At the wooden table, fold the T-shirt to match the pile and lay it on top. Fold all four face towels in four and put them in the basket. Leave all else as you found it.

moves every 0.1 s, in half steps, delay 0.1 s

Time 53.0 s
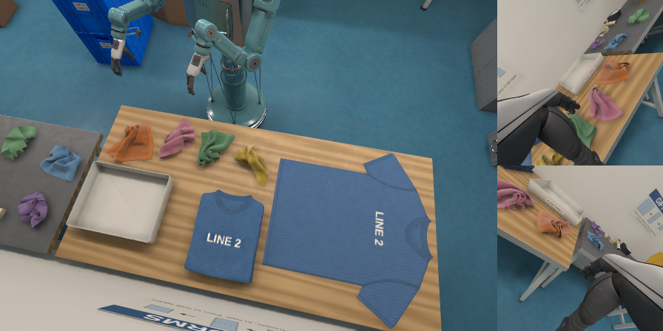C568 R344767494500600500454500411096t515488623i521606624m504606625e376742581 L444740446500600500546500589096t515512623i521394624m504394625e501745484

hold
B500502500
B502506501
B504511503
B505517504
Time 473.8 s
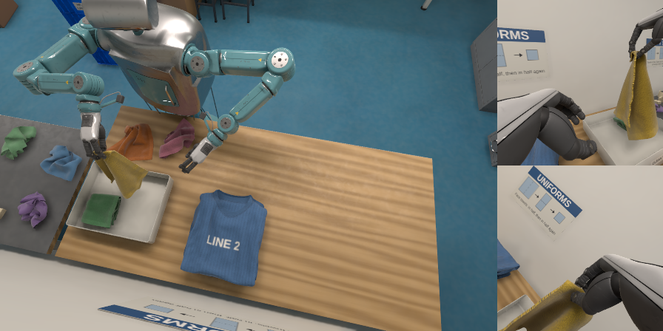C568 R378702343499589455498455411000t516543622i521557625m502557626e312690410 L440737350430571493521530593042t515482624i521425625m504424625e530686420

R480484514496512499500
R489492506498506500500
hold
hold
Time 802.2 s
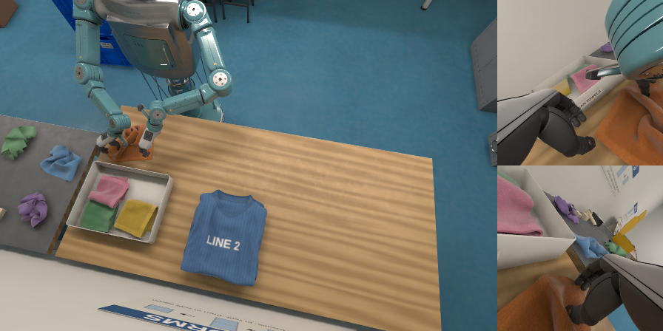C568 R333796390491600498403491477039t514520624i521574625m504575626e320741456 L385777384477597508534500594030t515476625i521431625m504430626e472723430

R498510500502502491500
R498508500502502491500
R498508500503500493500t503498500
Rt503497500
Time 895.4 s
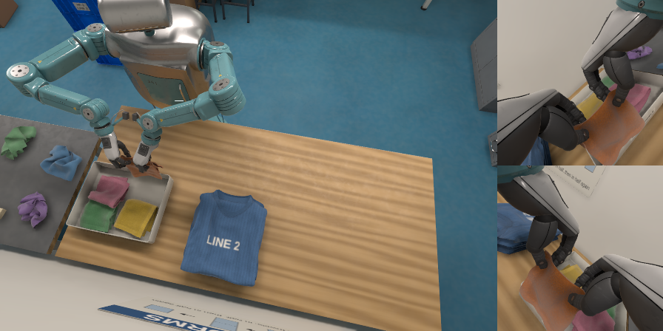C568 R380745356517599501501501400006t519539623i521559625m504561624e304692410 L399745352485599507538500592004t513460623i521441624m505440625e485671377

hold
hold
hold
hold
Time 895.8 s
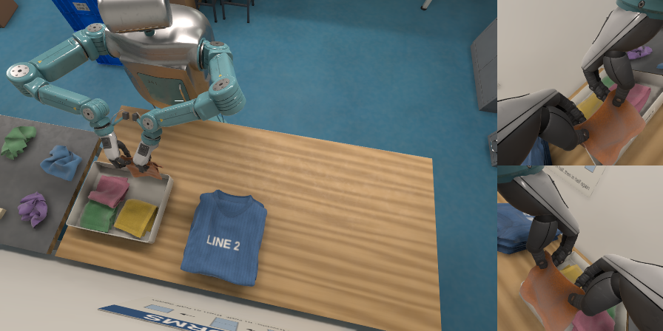C568 R380745356517599501501501400006t519539623i521559625m504561624e304692410 L399745352485599507538500592004t513460623i521441624m505440625e485671377

hold
R496500491 L498500490
R490502482 L492502481
R484504473 L488504472
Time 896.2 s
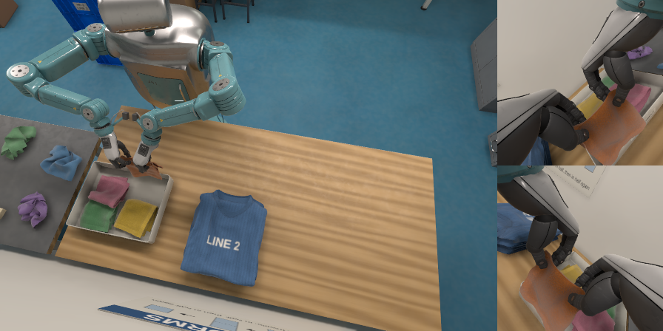C568 R379745355517599501501501400006t519539623i521559625m504561624e304692410 L399745351485599507538500592004t513460623i521441624m505440625e485671377

R483506467 L488508468
R486510470498500500500 L488512472
R490514482 L494514481498500500500
R494522491 L498520490
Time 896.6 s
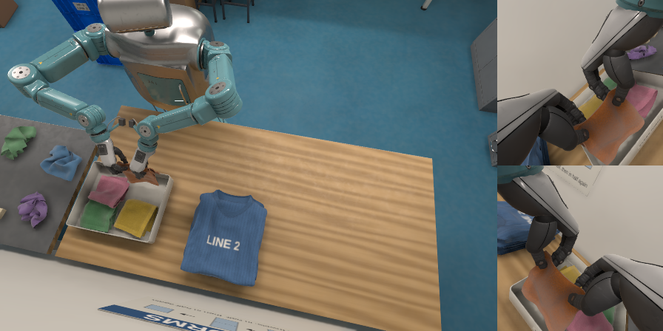C568 R377746349517599501501501400006t519539623i521559625m504561624e304694409 L397746345485599507538499592004t513460623i521441624m505440625e482673375

R497528495 L499528494
R497536496 L499538496e493514493
R498540498 L502542498
R498540502502500500500 L503538504502500500500
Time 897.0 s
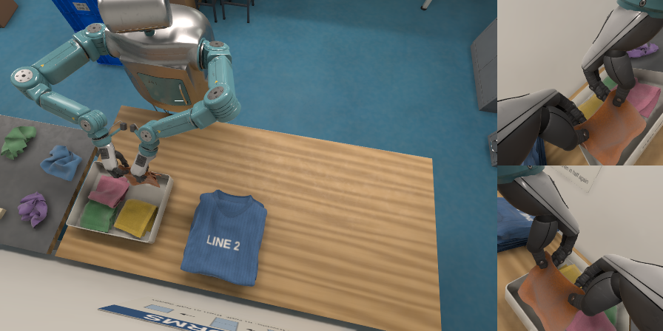C568 R376752348517599500501500400006t519539623i521559625m504561624e304697409 L396752344485599506538500592004t513460623i521441624m505440625e480677374

R499536506506500499500e498512500 L504536507506500499500
R500532512508500498500e500508500 L504534511508500498500
R501532514510500498500e500512500 L505532513510498498500
R500536510510500498500e504516497 L504534509510498498500
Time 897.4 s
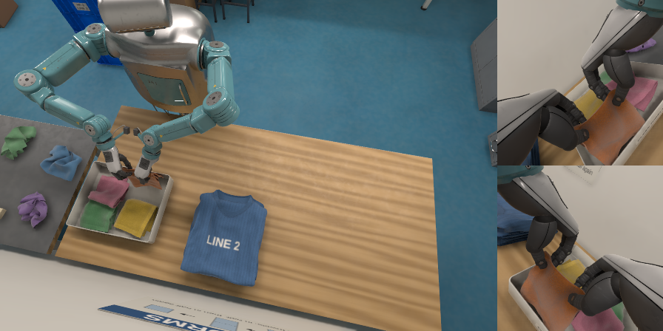C568 R376759349517598504501504400006t519538623i521559625m504561624e304700409 L396759345485598510539497592005t513460623i521441624m505440625e479681372

R498538502510500498500e504516497 L502536502510500498500
R497538495510500498500 L501538494510500498500
R496536491510500498500 L500536490510500498500
R495528487508500498500 L497530486510500498500
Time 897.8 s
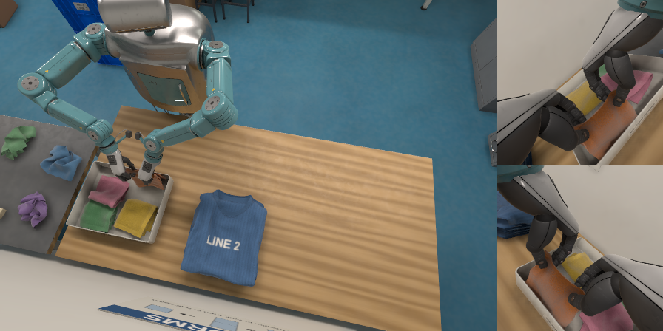C568 R377766350519598511501511401006t518538623i521559625m504560624e305704408 L396766346486598517538490592005t513460623i521441624m505440625e478684371

R494522481508500498500 L496520480508500498500
R493516473508500498500 L497516472506500499500
R491514465506500499500 L495514464506500499500
R490514461506502499500 L495514462506500499500
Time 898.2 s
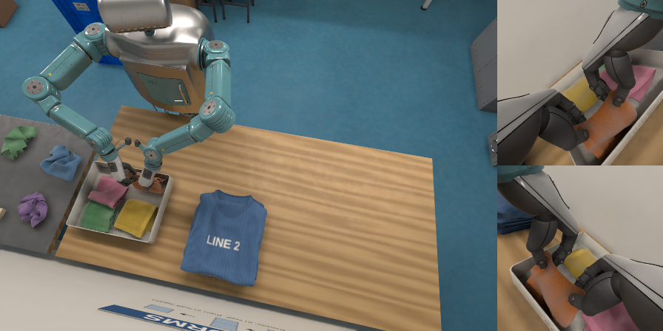C568 R376771346520597516501516401006t518538623i521559625m504560624e308706406 L396771342487597522538484591005t513461623i521441624m505440625e475688370

R491514463506500499500 L495514462505500497500
R491514465506500499500 L495514464506500499500
R491514465504500499500 L495512464504500499500
R491514465504500499500 L495514466504500499500
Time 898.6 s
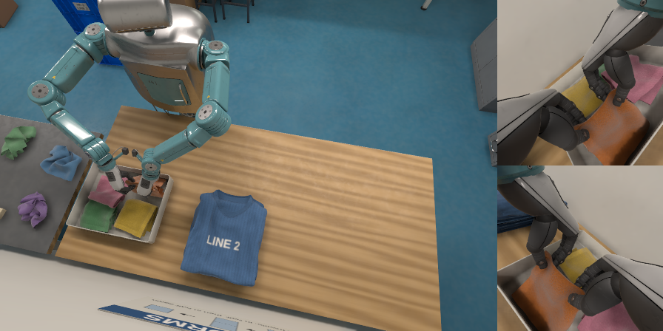C568 R374774339521596521501521402006t518538623i521559625m504560624e312708403 L394774335488596527538479590005t513461623i521441624m505440625e471693369

R491514467504500499500 L495514466504498499500e477520498
R491516467504500499500 L495516466506498499500
R491516467504500499500i499489496 L495516466
R491516467504502499500 L495516466504500497500
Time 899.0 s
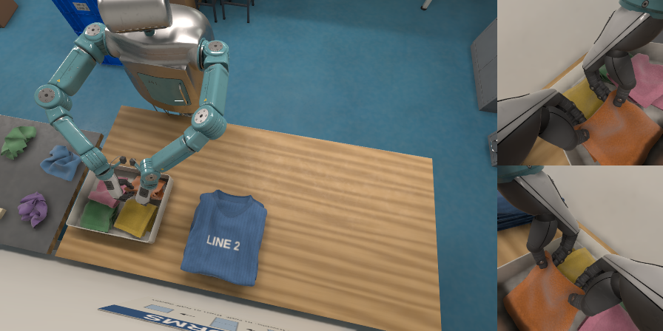C568 R373777332522595524502524403006t518538623i521559625m504560624e317711401 L393777328489595530538476589005t513461623i521441624m505440625e467698369

R491516467504502501500 L494516469
R490516471 L494516471502500500500
R493514475502500500500 L497514474502500500500
R494510481 L498510480502500500500
